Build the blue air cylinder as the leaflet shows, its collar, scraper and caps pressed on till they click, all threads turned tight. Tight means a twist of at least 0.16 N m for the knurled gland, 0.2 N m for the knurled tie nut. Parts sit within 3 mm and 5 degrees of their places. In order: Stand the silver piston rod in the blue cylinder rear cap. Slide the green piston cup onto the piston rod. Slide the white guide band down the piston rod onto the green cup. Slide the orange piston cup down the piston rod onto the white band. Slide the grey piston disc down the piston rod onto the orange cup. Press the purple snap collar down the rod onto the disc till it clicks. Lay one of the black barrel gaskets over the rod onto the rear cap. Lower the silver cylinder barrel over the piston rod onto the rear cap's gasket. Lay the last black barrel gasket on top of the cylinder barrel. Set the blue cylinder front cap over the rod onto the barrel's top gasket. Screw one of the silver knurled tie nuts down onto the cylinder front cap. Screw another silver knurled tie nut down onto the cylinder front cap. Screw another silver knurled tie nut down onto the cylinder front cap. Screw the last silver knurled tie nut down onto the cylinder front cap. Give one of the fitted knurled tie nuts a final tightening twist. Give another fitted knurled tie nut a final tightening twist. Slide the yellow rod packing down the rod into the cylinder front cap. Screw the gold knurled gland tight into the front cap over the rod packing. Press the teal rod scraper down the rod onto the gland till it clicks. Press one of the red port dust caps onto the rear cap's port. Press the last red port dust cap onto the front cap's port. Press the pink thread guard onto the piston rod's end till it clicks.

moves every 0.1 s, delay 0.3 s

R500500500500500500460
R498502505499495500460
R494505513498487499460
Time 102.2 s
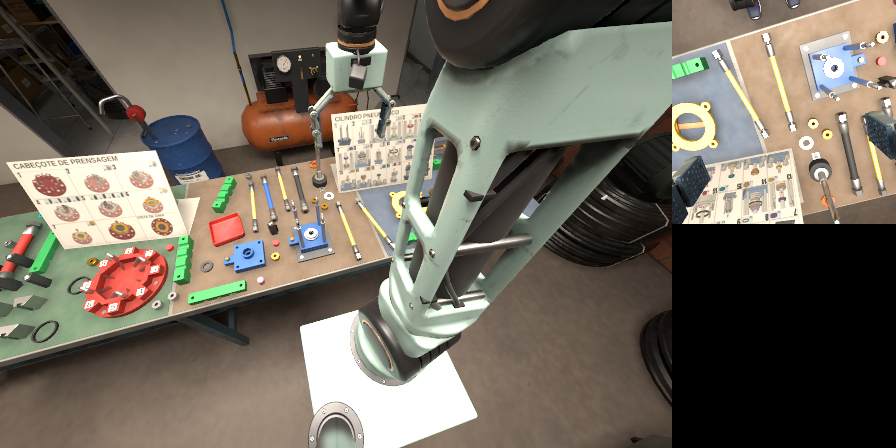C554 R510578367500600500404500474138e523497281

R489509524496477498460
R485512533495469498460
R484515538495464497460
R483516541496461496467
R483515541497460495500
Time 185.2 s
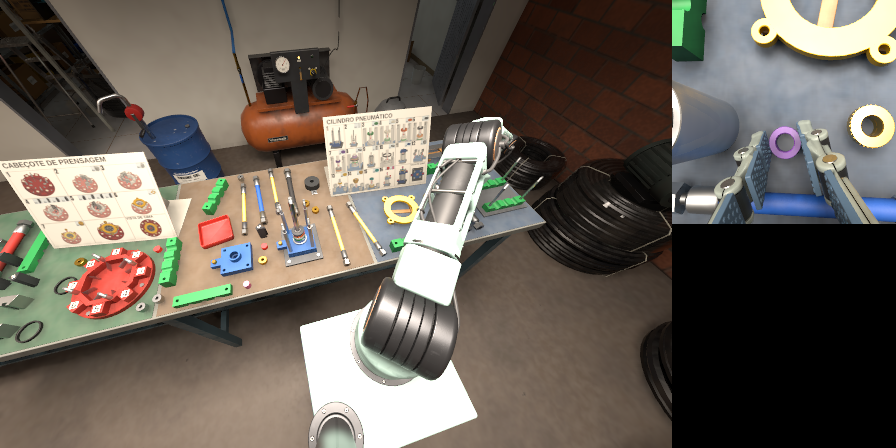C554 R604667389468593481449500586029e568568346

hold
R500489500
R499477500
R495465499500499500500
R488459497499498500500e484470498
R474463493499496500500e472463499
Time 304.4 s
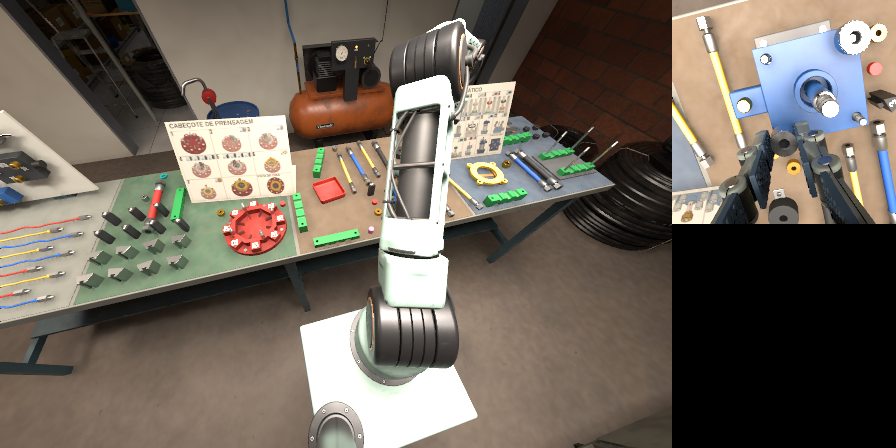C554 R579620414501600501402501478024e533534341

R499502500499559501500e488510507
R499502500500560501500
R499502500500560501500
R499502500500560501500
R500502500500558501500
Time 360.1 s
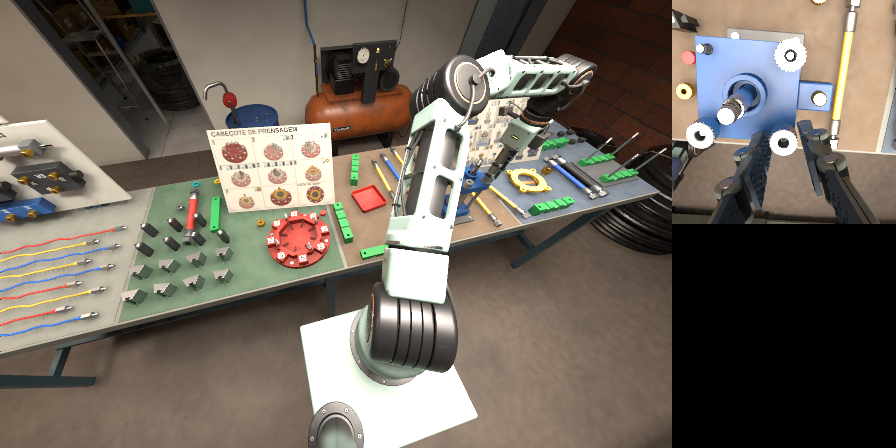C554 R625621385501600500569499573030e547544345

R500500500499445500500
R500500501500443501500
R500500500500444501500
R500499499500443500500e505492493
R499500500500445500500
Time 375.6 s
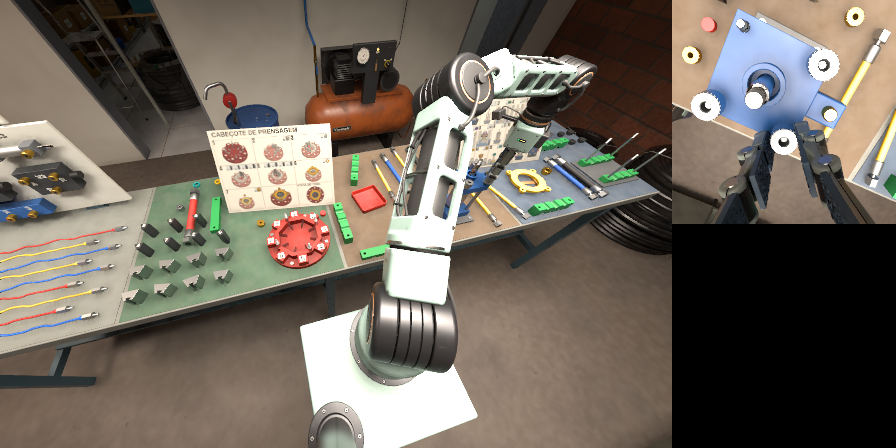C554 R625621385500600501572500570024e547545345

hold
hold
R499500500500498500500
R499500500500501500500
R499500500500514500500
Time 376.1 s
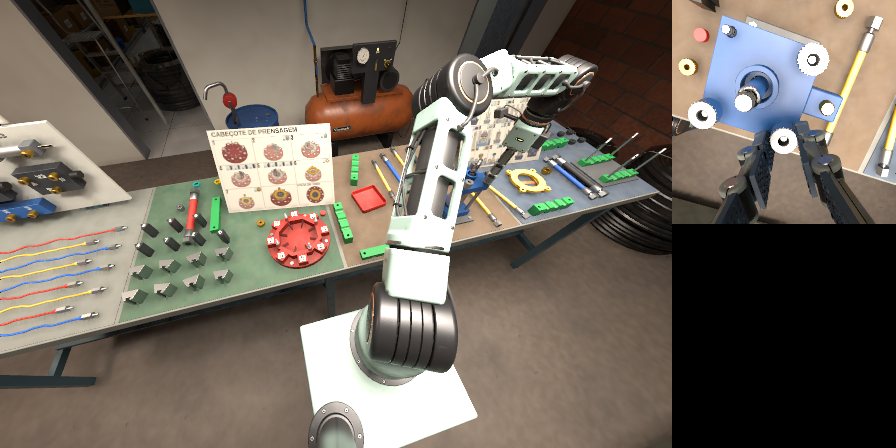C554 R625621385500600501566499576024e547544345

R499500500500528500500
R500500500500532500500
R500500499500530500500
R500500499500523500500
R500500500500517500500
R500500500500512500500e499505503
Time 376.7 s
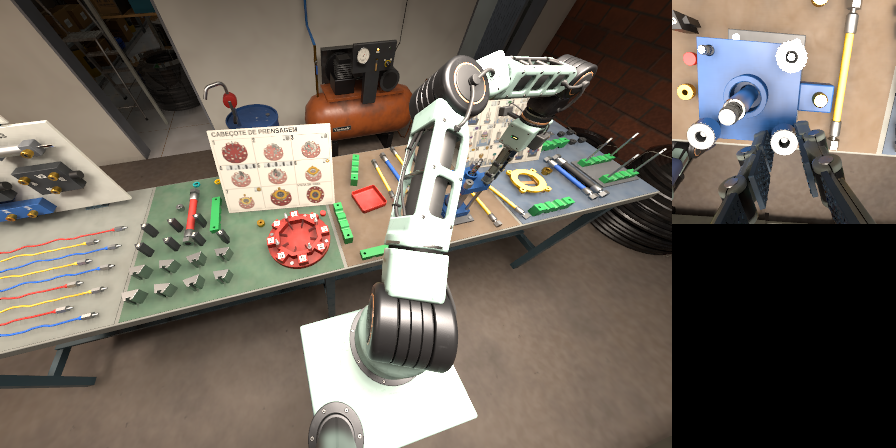C554 R625621385500600501588499548024e546546345

R500500500500509500500
hold
hold
hold
hold
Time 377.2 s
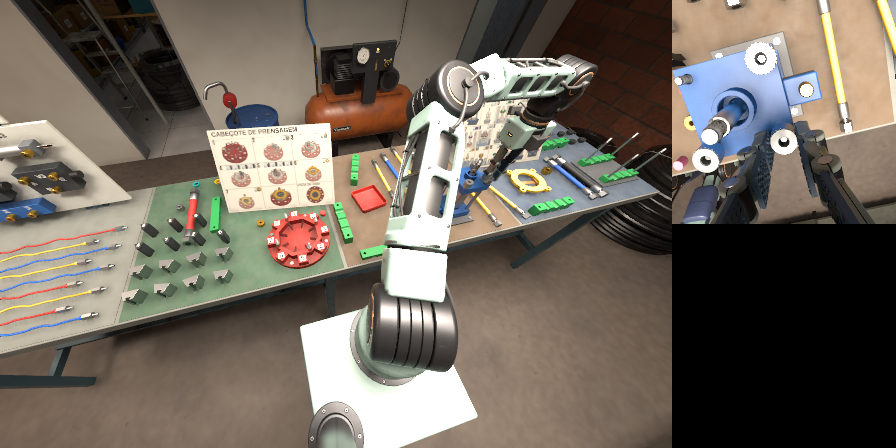C554 R625621385500600501597500525024e546547346

hold
hold
R500501499
hold
hold
R500501500500501500510
R500501500500501500507
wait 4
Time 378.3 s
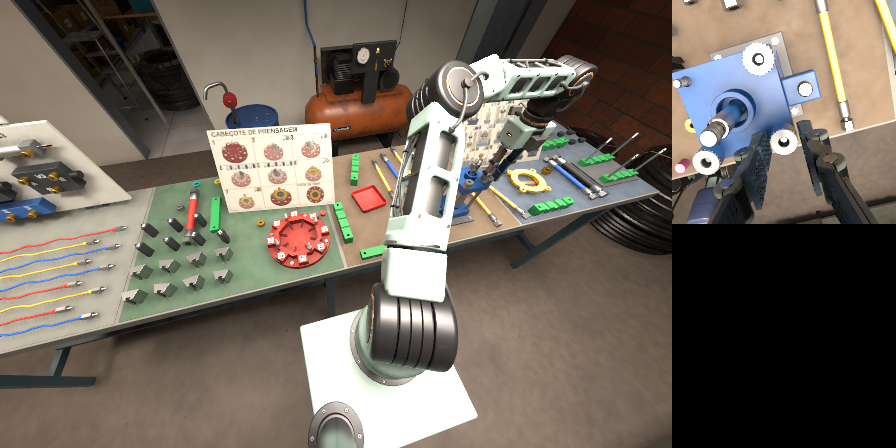C554 R625621385500600501597500524033e546547346

R500488500
R499474500
R499460500
R495454501500499500540
R478465504499492500500e486485495
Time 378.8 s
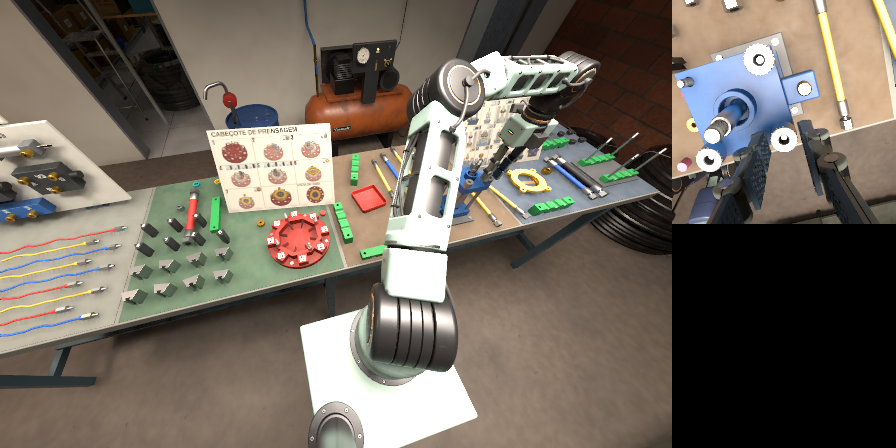C554 R625616385500600501597500524031e546545345

R458480508499486500500e467484498
R446493511500483501500e456484497
R445499510500482501500e456486495
R444504510499481500500
R443506511499482500500
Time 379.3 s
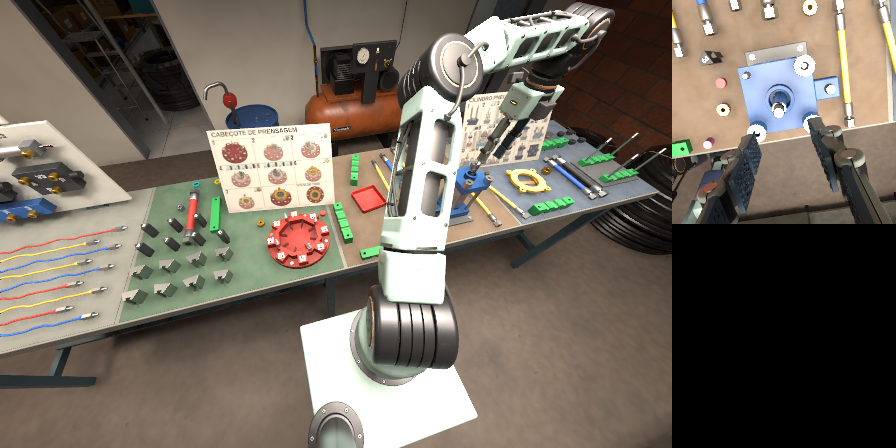C554 R609601388500600501591500541063e535536342

R443508510499483500500
R444510510500483501500
R445512510500484501500e466497490
R444513510499484501500
R445514510499485500500
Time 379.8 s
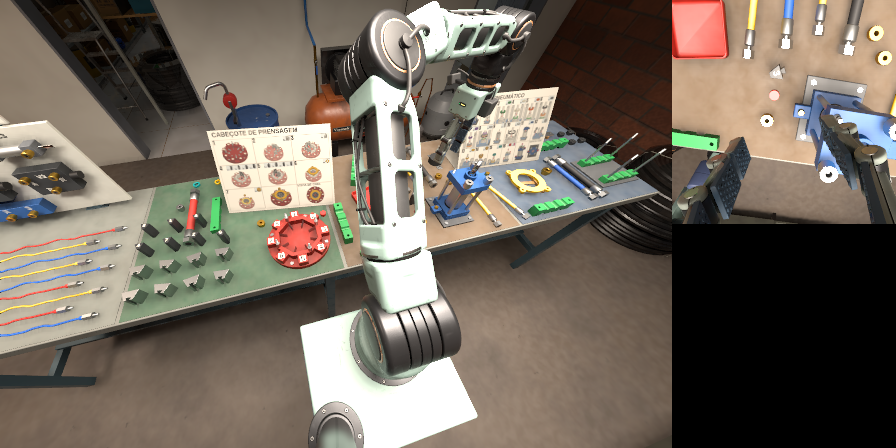C554 R579605393500600501573500568071e512530336

R445513510500485500500
R446513510500485501500
R446513510500485501500e475503490
R446513510500485500500e475505491
R445513509500484500500e477505491
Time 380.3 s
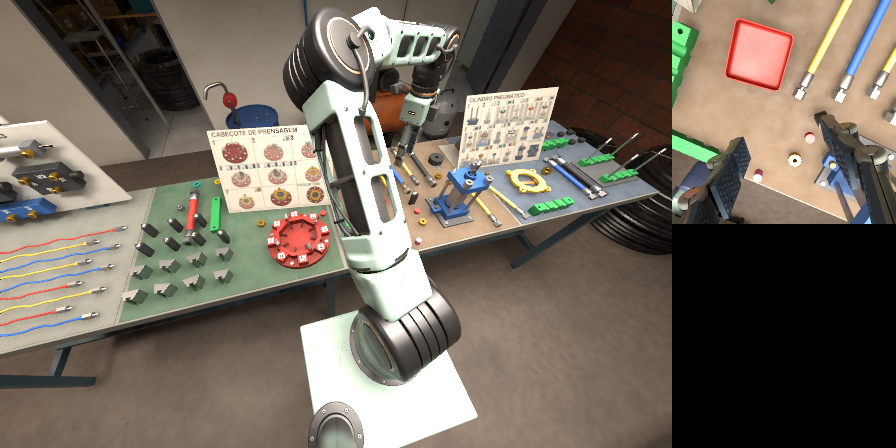C554 R549612399500600500550500587071e496529330

R445514510500484501500
R446514510500485501500
R448513509500486501500
R453511508500487500500
R461509507500489500500
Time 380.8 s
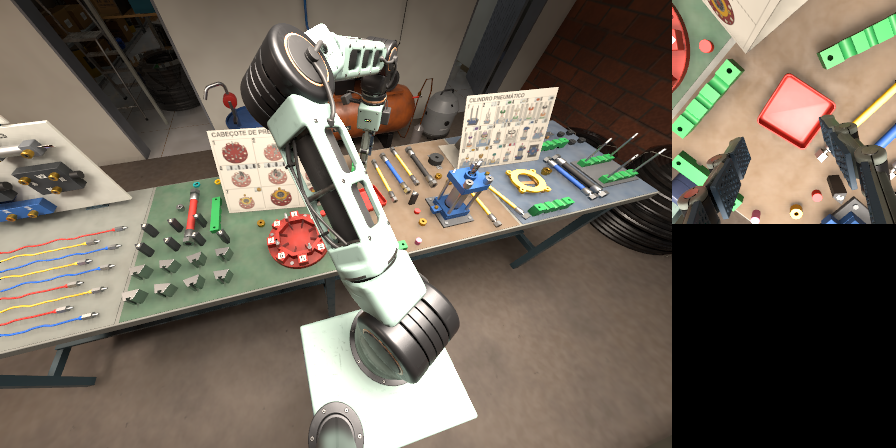C554 R519620404500600500523501597071e484533326

R469508506500491501500e490508499
R479505504501494501500
R487503503500496501500
R494501501
R499501501500500500500
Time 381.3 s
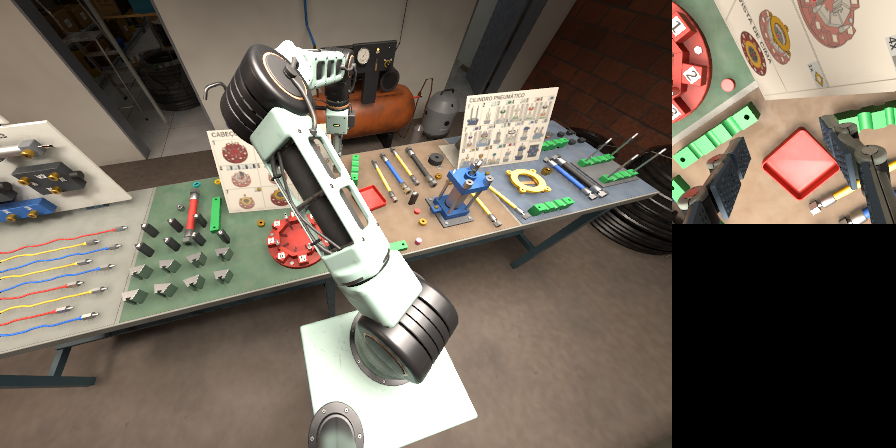C554 R500624407500600500504500600071e478537324

R500500500
hold
hold
hold
hold
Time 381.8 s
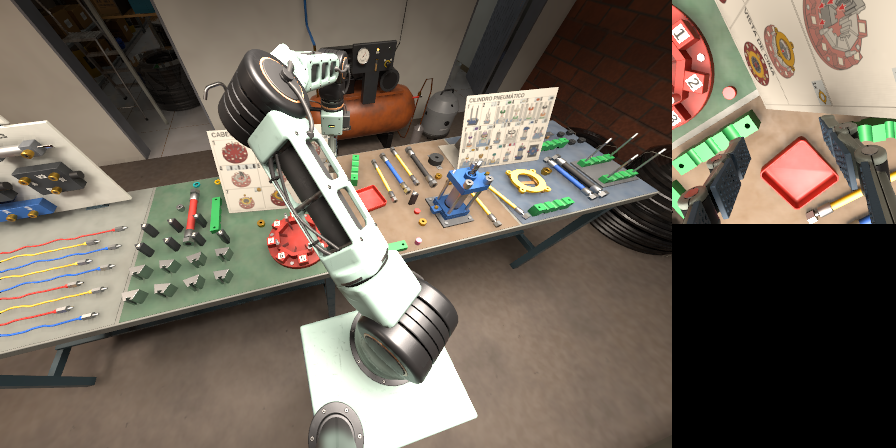C554 R498625407500600499503501600071e478537325

B500503500
B500507500
B500510500
B500513500
B500516500
B500519500
B500522500
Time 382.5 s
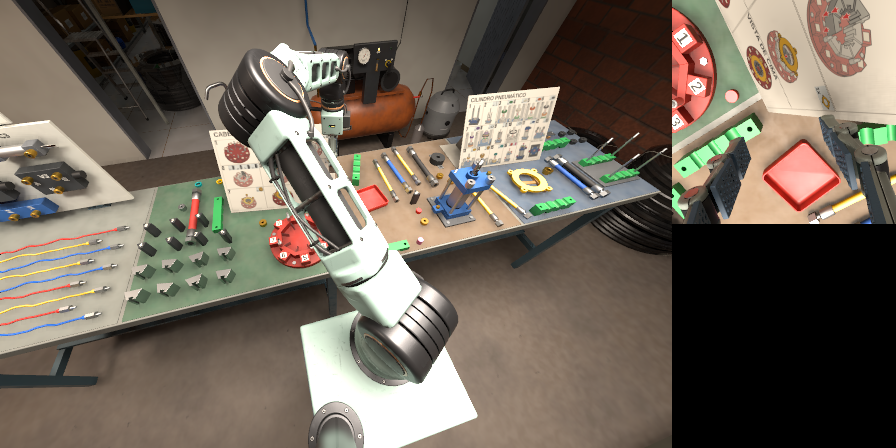C554 R498625408500600499503501600071e477537324

B500525499
B500528499
B501530500
B501532500
B500533500
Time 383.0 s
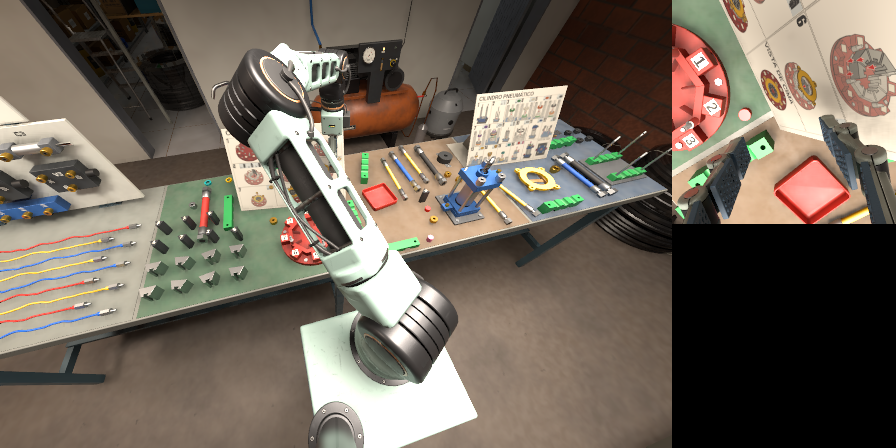C554 R498625407500600499503501600071e476537324

B500535499
B500537500
B500537500
B500538500
B500539499
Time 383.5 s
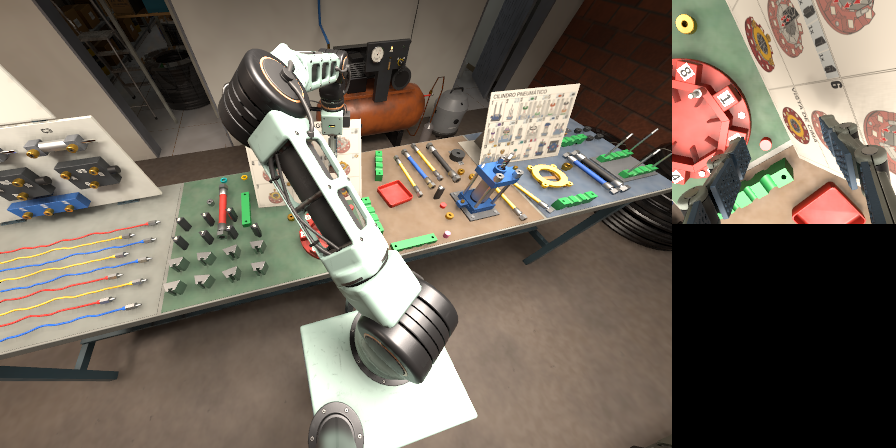C554 R498624408500600499503501600071e476537324

B500539499
B501539500
B501539500
B500538500
B500537499
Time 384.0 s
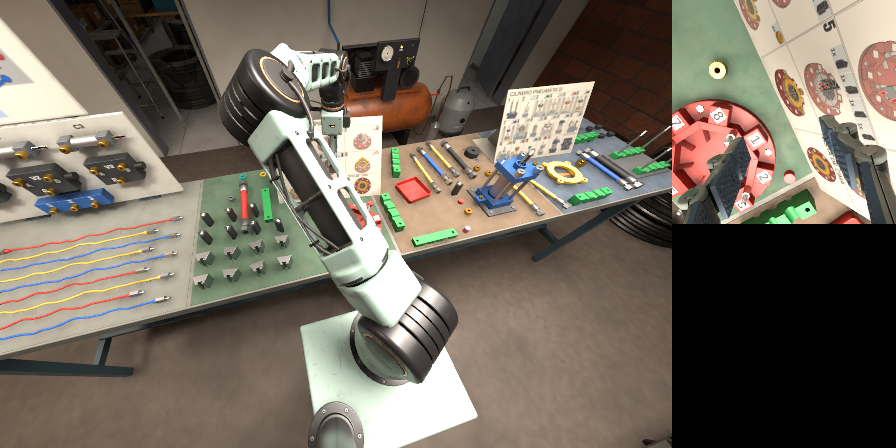C554 R498625407500600499503501600071e476537324

B500536499
B500535500
B500534500
B500532500
B500529499
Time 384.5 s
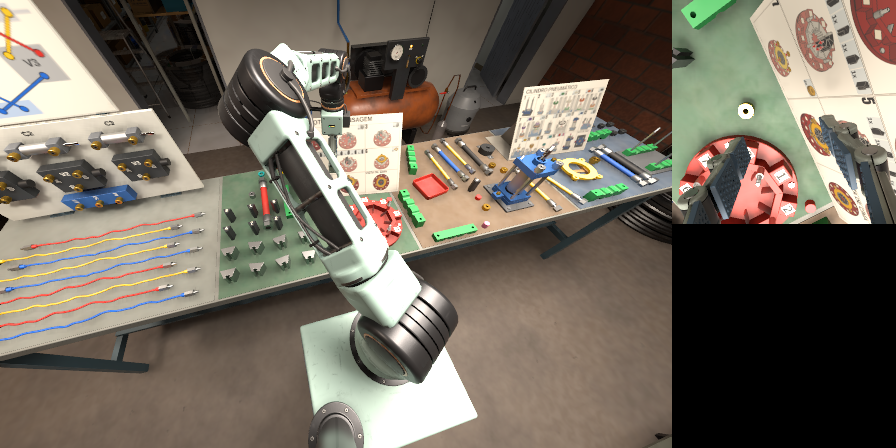C554 R498625407500600499503501600071e476537324

R501500500 B500526500
B501524500
B501521500
B500519499
B500516500
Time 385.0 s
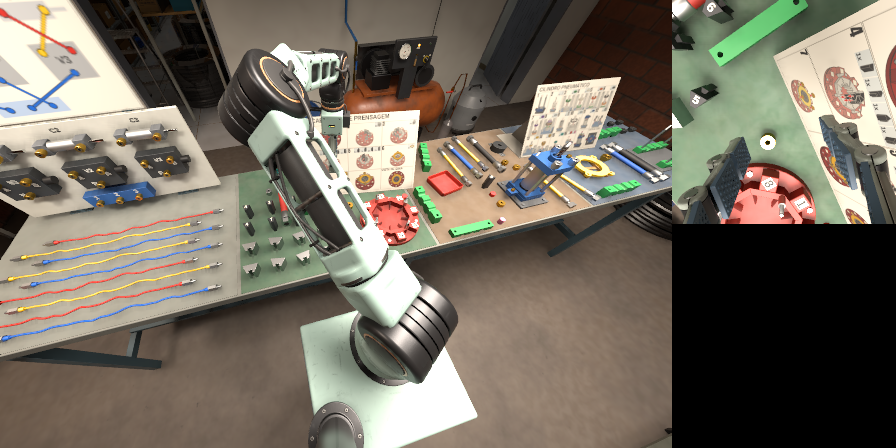C554 R498625407500600499503501600071e477537324

B500513500
B500509500
B500505500
hold
hold
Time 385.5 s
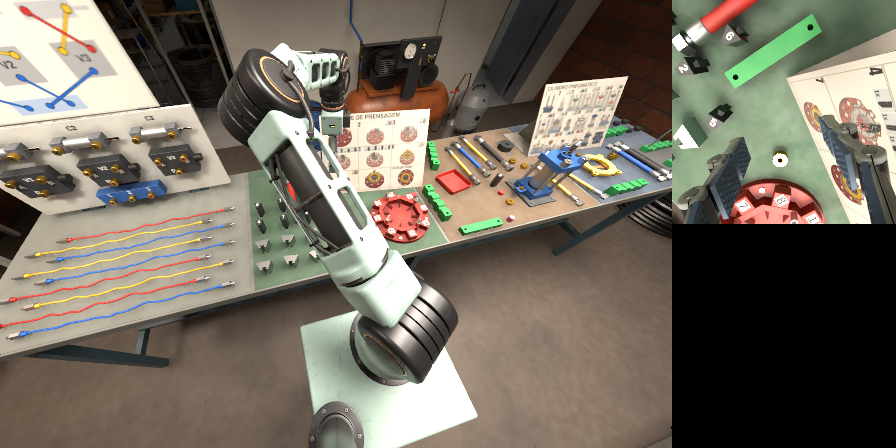C554 R498625407500600499503501600071e478537324

hold
hold
hold
R490504501500497500500
R478508503500493500500
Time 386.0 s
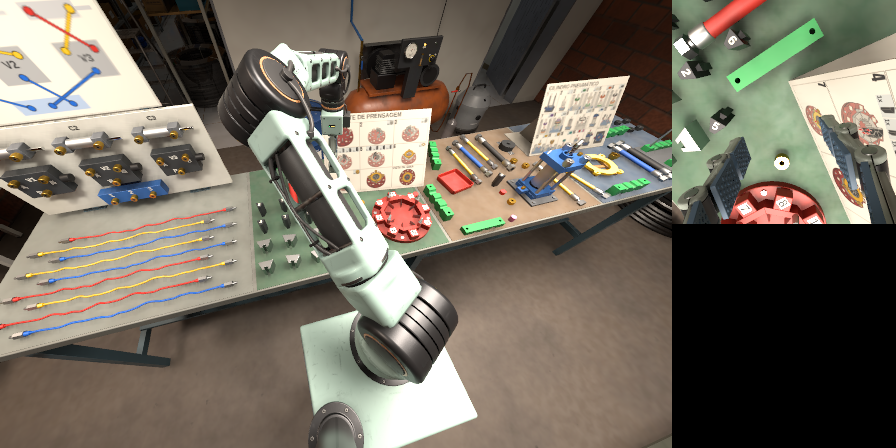C554 R498625407500600499503501600071e478537325

R464514505500490500500
R456517507500488500500
R452518507500486500500
R449519507501485500500
R447520507501484500500e486524504
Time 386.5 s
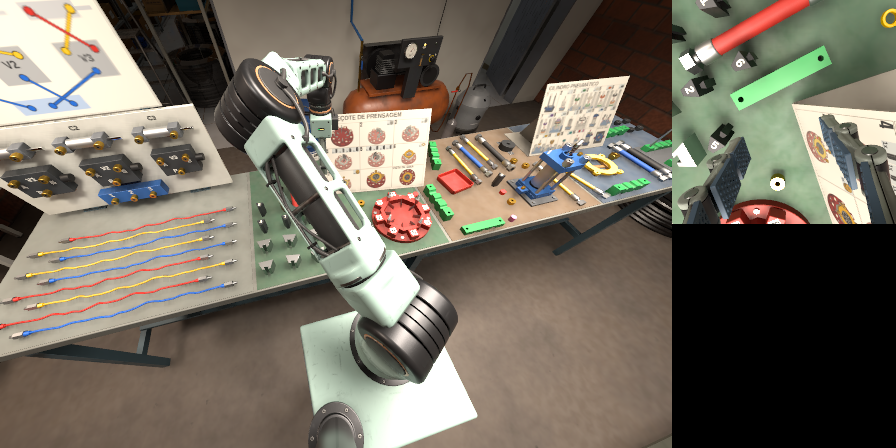C554 R484630409500600499489501599071e474541325

R448520507500485501500e488527506
R452519507500486501500
R456517507501487501500
R463514506501489501500
R472510505500492501500
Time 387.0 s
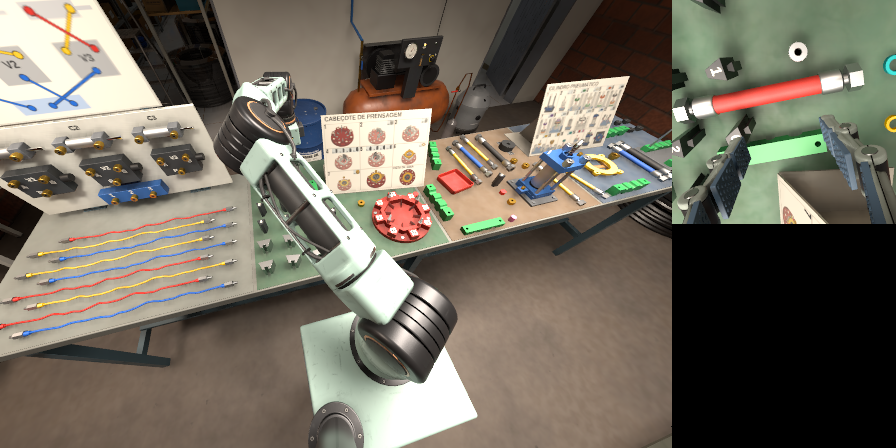C554 R457640413501600499462501592071e468555328

R481507503500495501500
R488504502501497501500
hold
R499500501
hold
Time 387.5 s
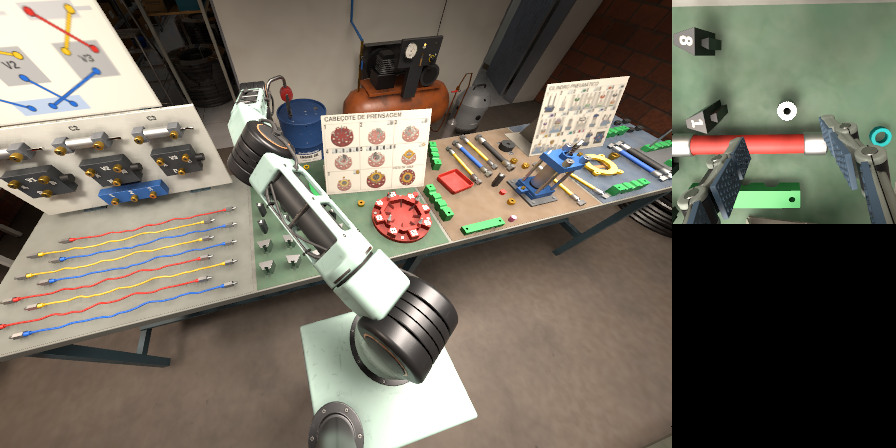C554 R443646415501600500449501586071e468564332

hold
hold
hold
R499508500500500500466
R499517500
R499523500
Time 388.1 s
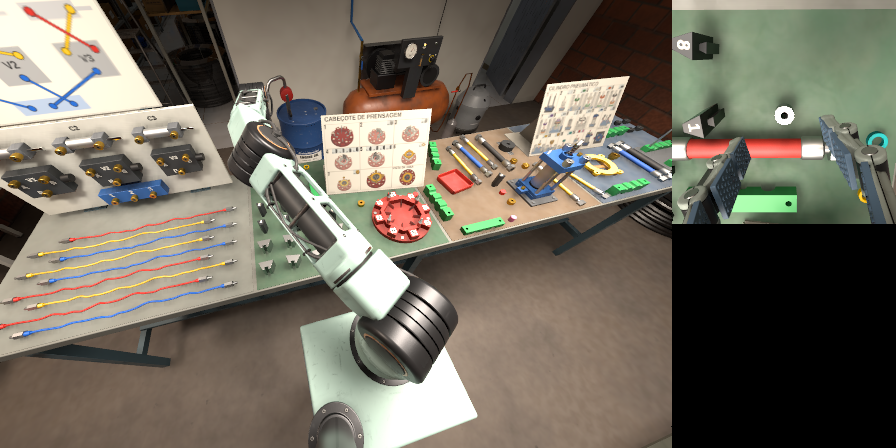C554 R443646415500600500449500586071e468564332

R500523500
R500523500
R501522500
R501522500
R500520500
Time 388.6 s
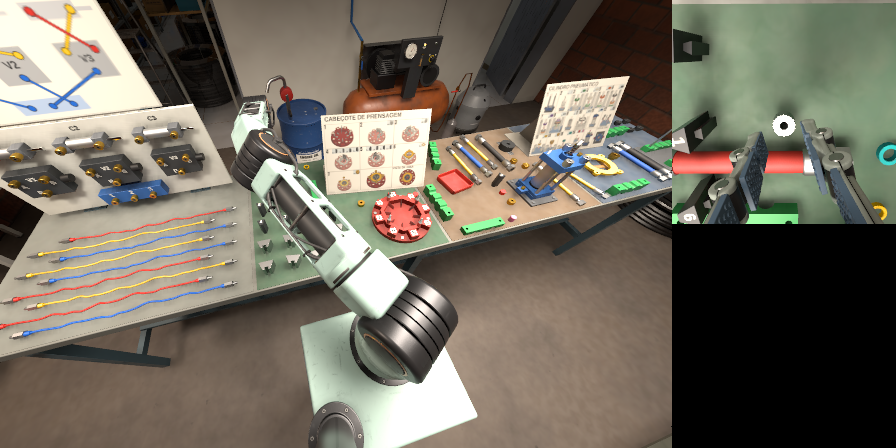C554 R442657415500600500449500586037e468569333

R499515500
R500509500
R500504500
hold
hold
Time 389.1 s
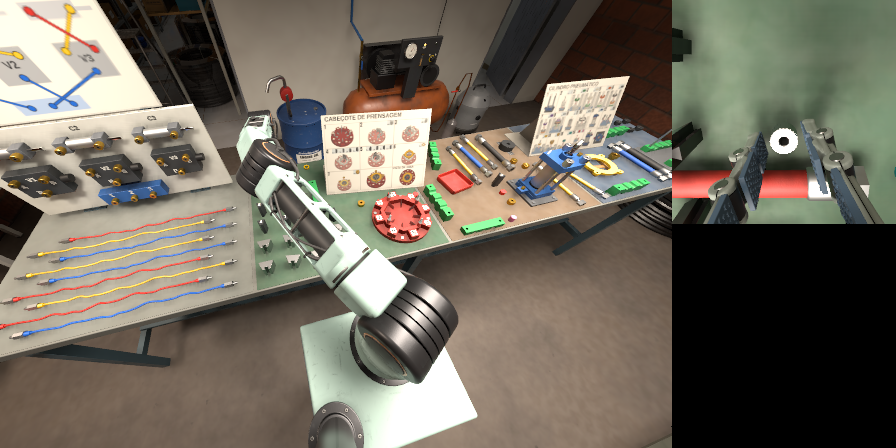C554 R442666415500600500449500586037e468574334

hold
R500500500500500500477
hold
hold
hold
hold
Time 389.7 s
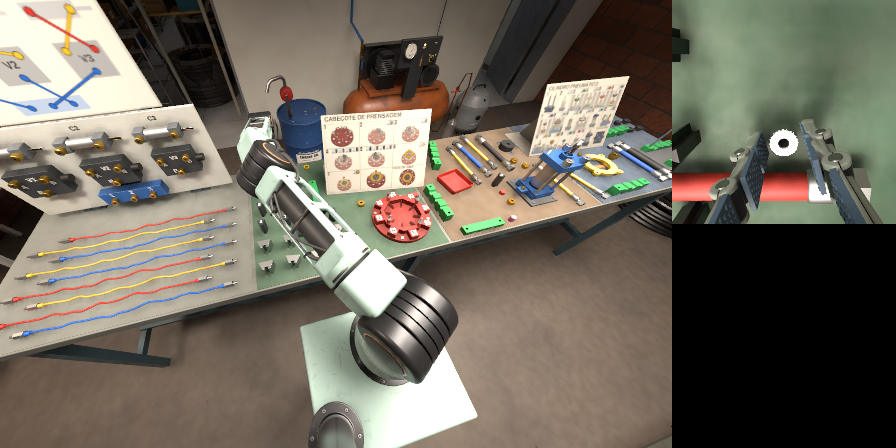C554 R442666415500600500449500586026e468574334

hold
hold
hold
hold
hold
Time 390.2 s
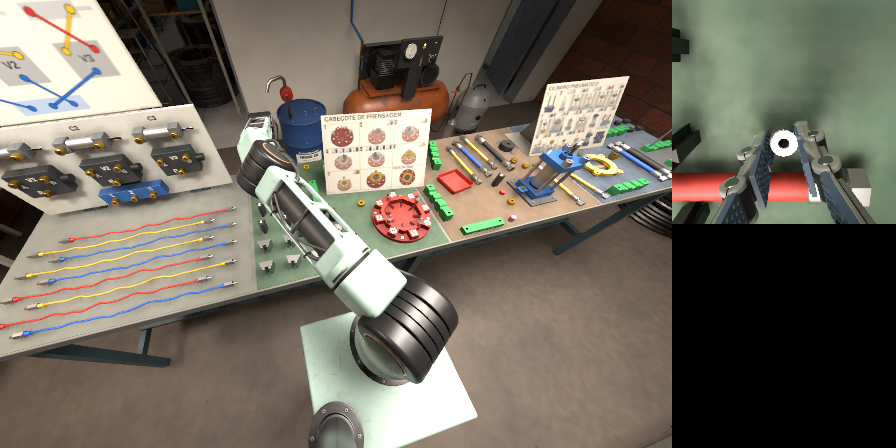C554 R442666415500600500449500586024e468574334

R500489500
R500476500e498489495
R500462500500499500500
R503456499500498500500
R518458499500491500500
R534467497500482500500
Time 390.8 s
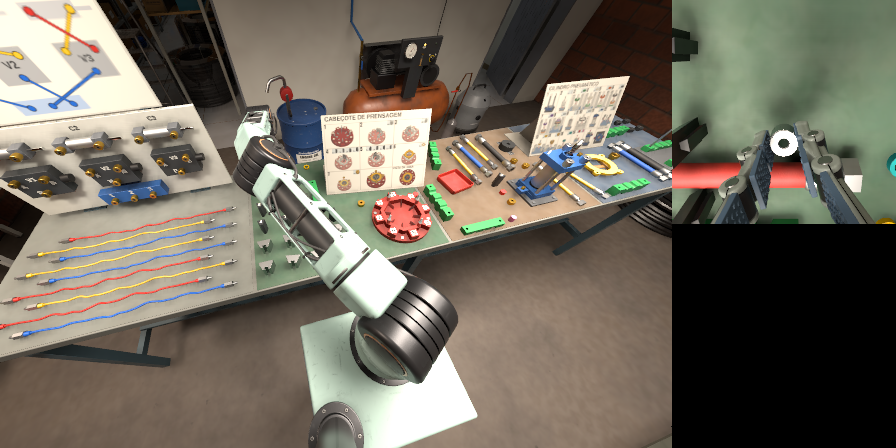C554 R442657415500600500449500586023e467569333

R545479496500476500500
R551486496500473499500
R554490496499472499500e515475498
R553490496499472500500e517478500
R555490496499471500500
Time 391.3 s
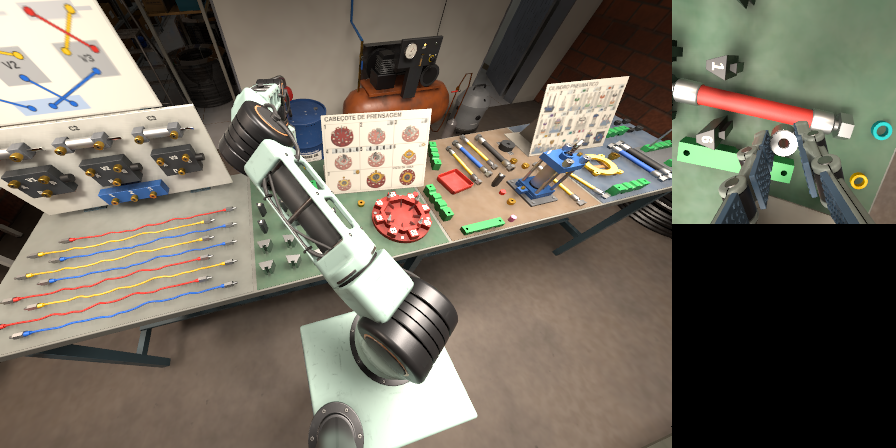C554 R461641414499600501423499564023e471551329

R553490496500471499500
R554490497500471499500
R552490496500472500500
R555490496500471500500
R554490496500471500500e526486504
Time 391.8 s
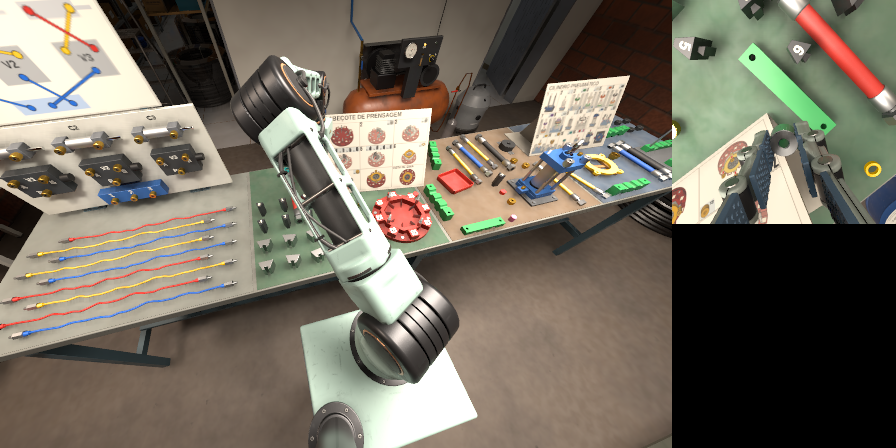C554 R490636412499600501401499516023e483538329

R553490496499472499500e526488504
R553490496500471499500e529488504
R553490496500471500500e530489504
R554490497500472500500
R553490497500472499500
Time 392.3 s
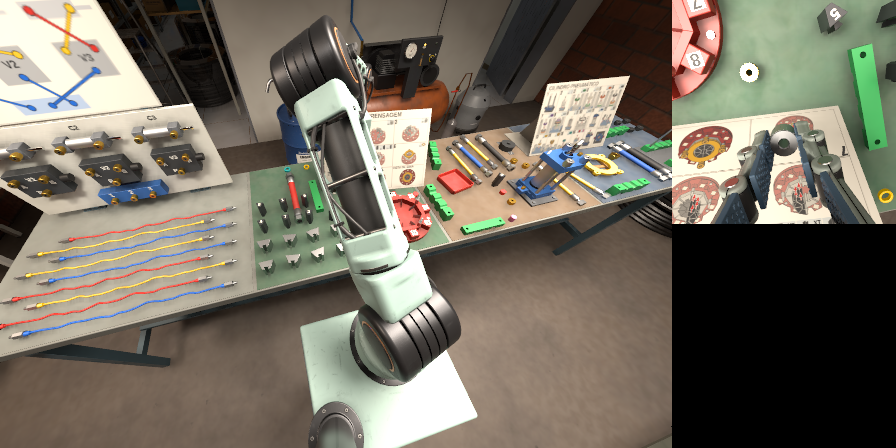C554 R519631410500600500407500463023e499529331

R553490497500472499500
R549491496500474500500
R544492497500476500500
R537493497500480500500
R529495498500485500500e515501502
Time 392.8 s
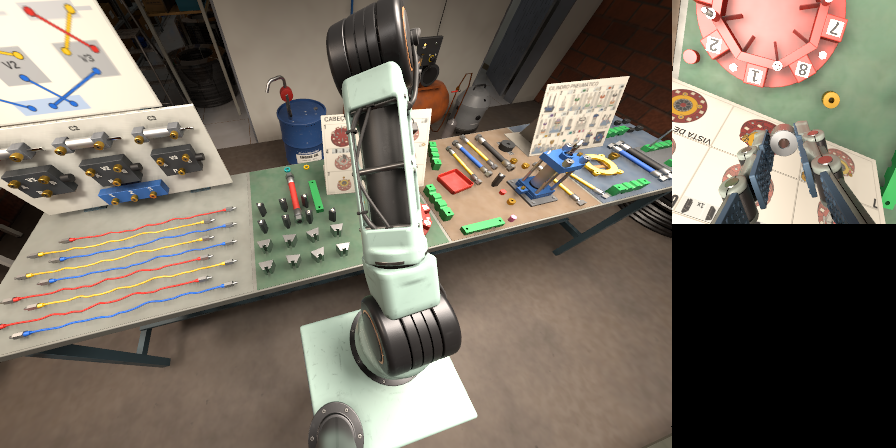C554 R548626408500600500437500422023e516525333

R520496499500489500500
R512498499500493499500
hold
R501499500
hold
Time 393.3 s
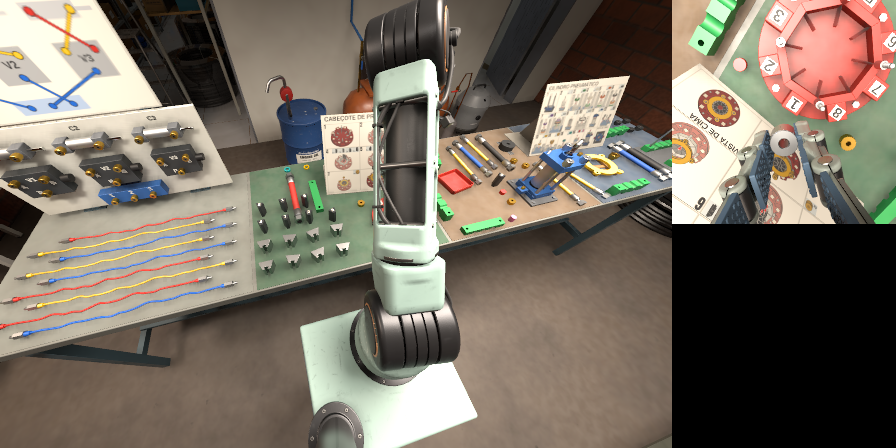C554 R562623407500600500460500408023e524525334

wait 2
B500498500
R500500500500500501500 B500495500
B500491500
B500487500
B500483500
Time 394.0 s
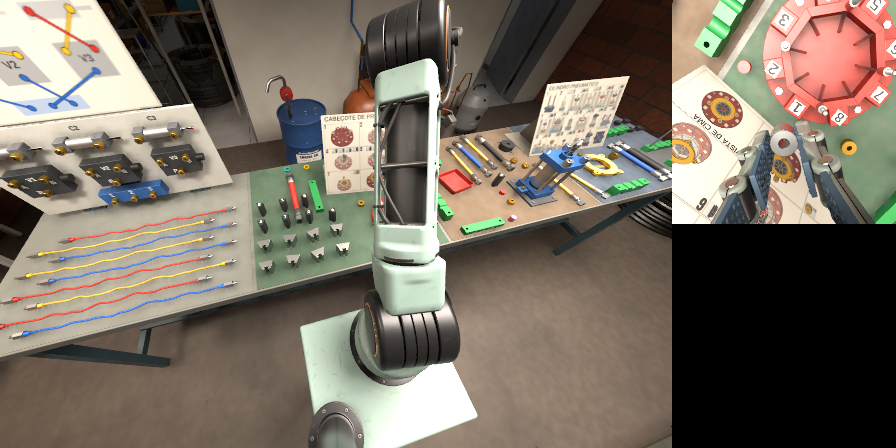C554 R562623407501600500460500408023e525525334

B500480500
B499477500
B499475500
B499472500
B500469500
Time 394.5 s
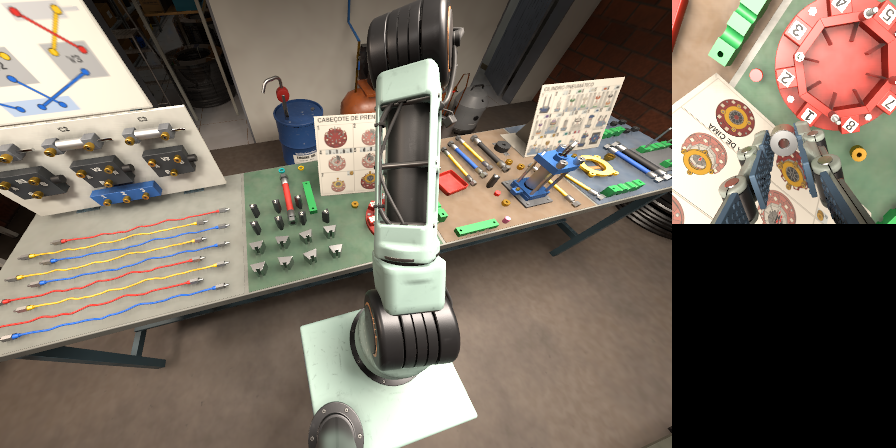C554 R562623407500600500460500408023e526525334

B500467500
B500464500
B499463500
B499463500
B499462500
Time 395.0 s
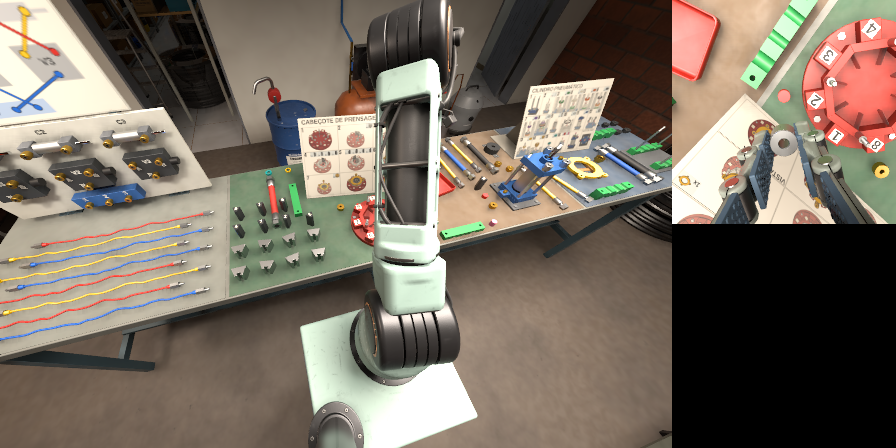C554 R562623407500600500460500408023e527525334

B500462500
B500462500
B499461500
B499462499
B499463499
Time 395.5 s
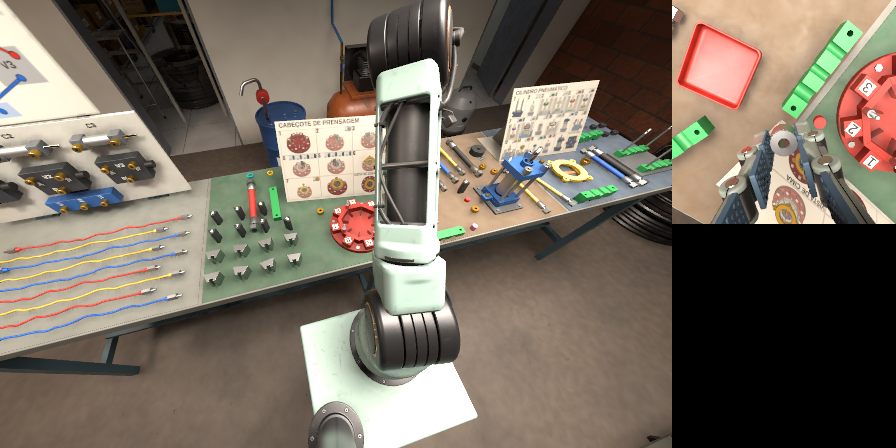C554 R562623407500600500460500408023e526525334

B500465500
B500466500
B500468500
B499471500
B499473500
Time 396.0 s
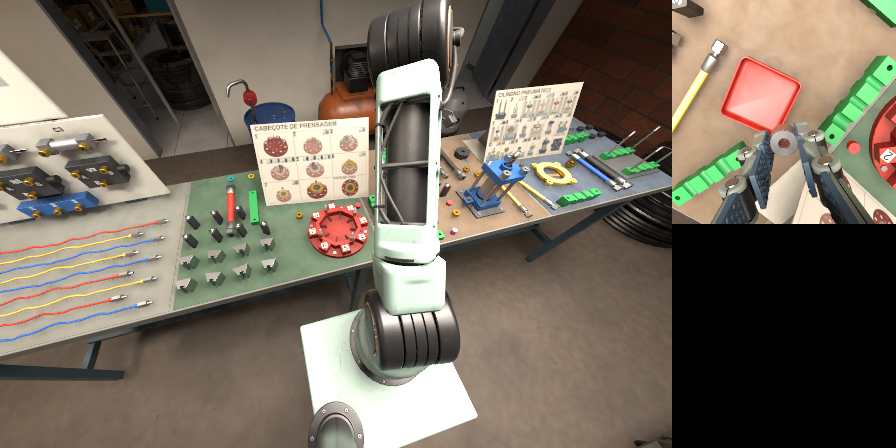C554 R562623407500600500460500408023e526525334

B500476500
B500479500
B500481500
B500485500
B500489500
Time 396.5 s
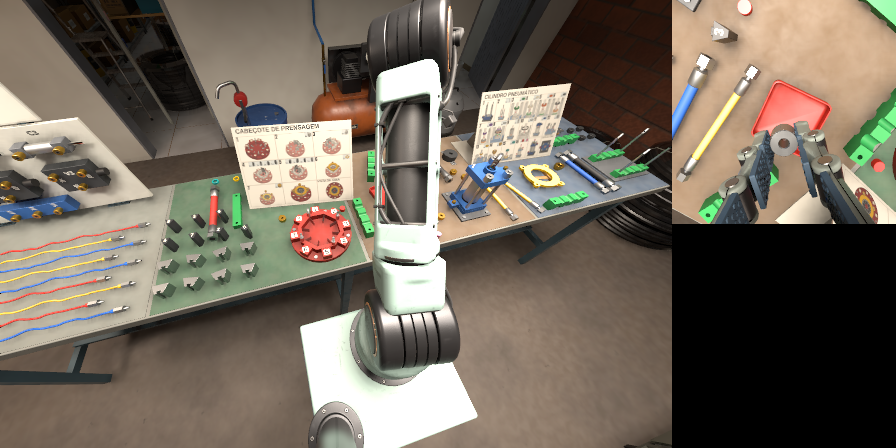C554 R562623407500600500460500408023e525525334

B500493500
hold
hold
hold
hold
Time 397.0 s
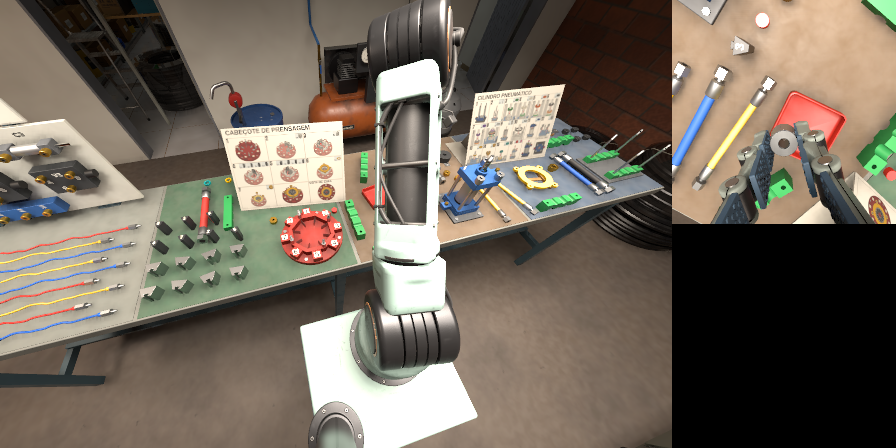C554 R562623407500600500460500408023e524525334

hold
R509498499500495500500
R520496498500489500500
R532494497500484501500
R541493497500479501500
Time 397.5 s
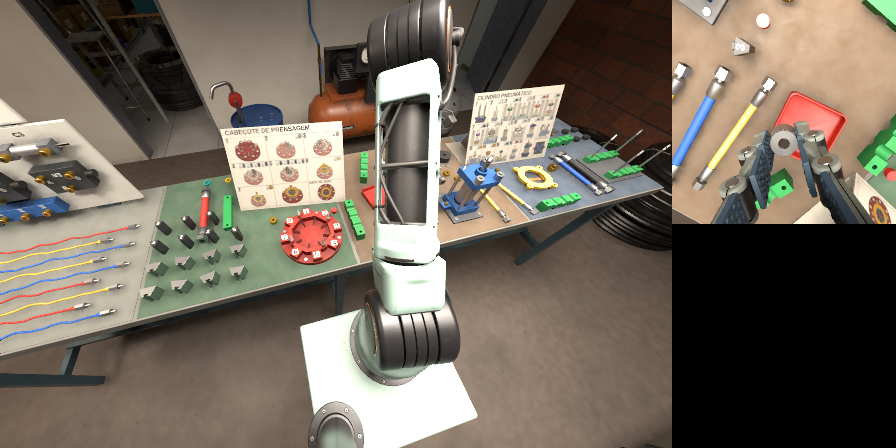C554 R563623407500600500461500408023e525525334

R547492497501475500500
R548492496501474500500
R548491495501474499500
R547491496501475500500
R544492496500477500500e527513503
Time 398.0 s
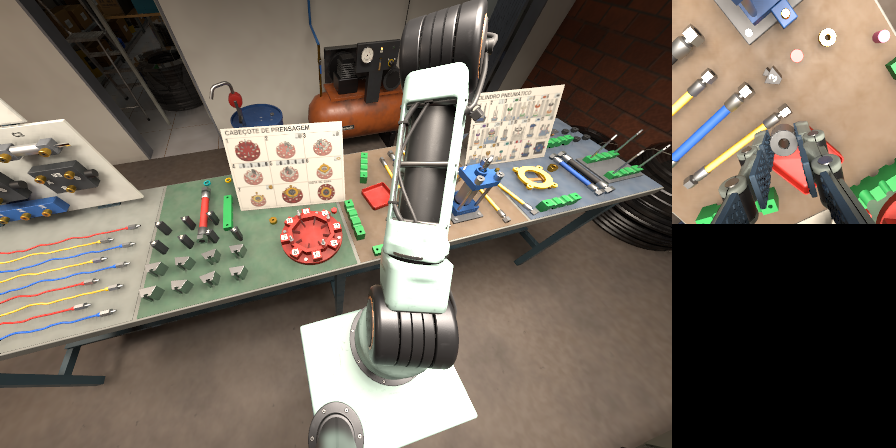C554 R583620406499600500497500400023e540527334

R540494497500479500500
R532495498501483499500
R525495498501487499500
R517496498500491500500
R511498499500494500500
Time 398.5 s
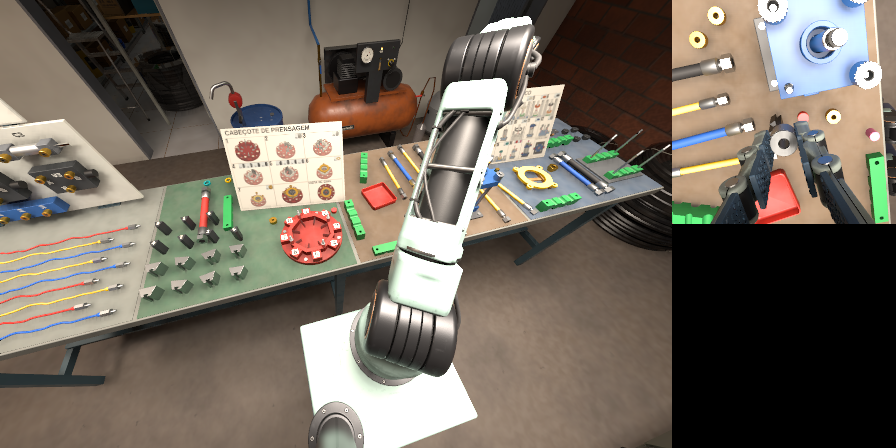C554 R606616404499600500540500408023e555534335

hold
hold
hold
R500500500
R500501500500499500500
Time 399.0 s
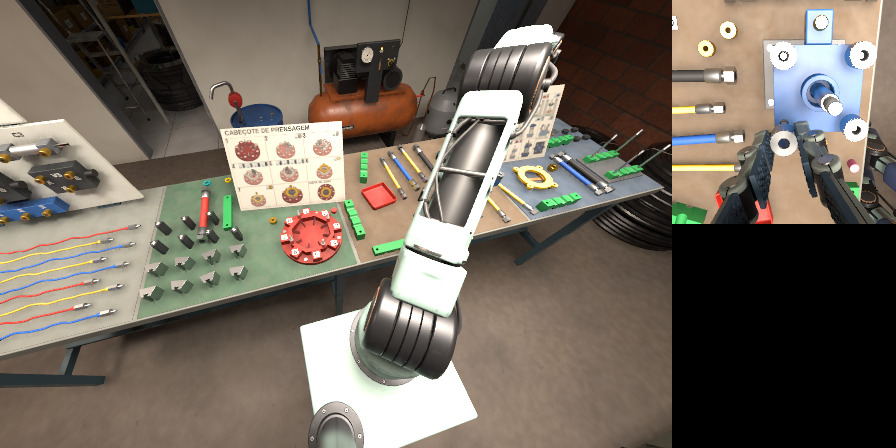C554 R613614403500600500550500414023e559536335

R500505500
R500509500
R500510500
R500508500
R500506500
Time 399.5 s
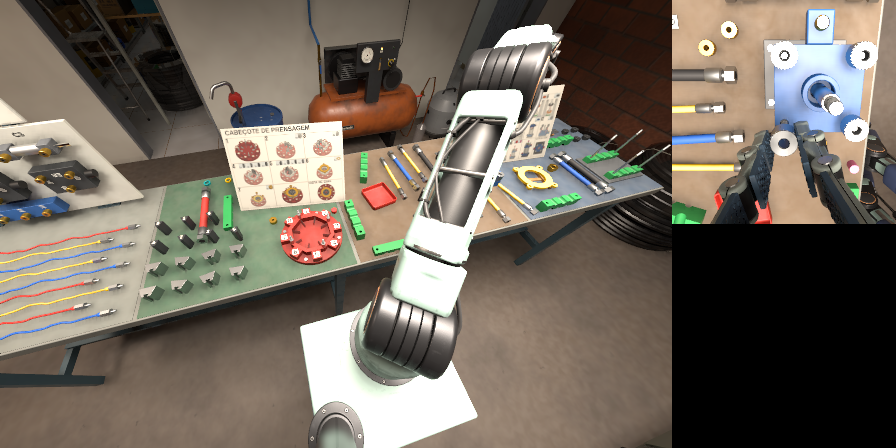C554 R613616403500600500551500414023e559536335

R500506500
R500507500
R500507500
R499505500
hold
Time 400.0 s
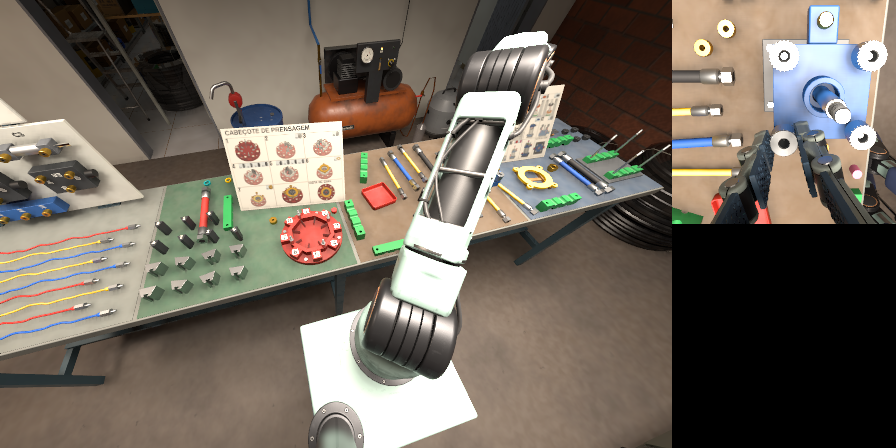C554 R613620403500600500551500414023e559537336

hold
R500502500500525500500
R500502500500549500500
R500502500500559500500
R500502500500558500500e488504508
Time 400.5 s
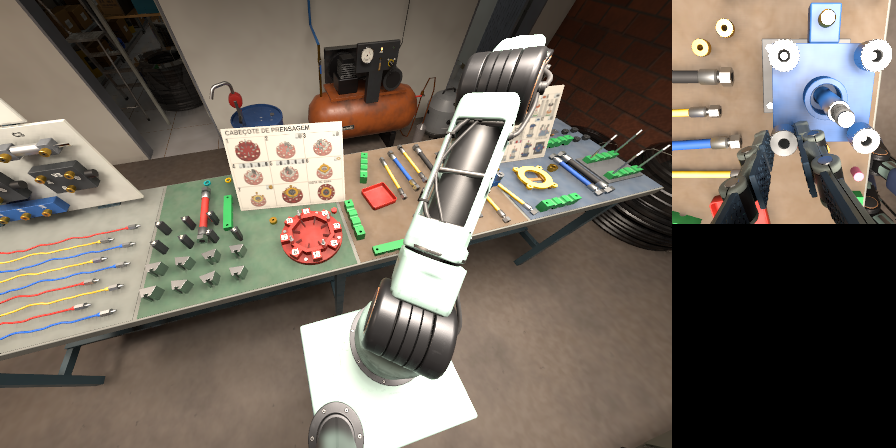C554 R613621403500600500539500408023e558537336

R500502500500559500500
R500502500500560500500
R500502500500560500500
R500502500500559500500
R500502500500560500500
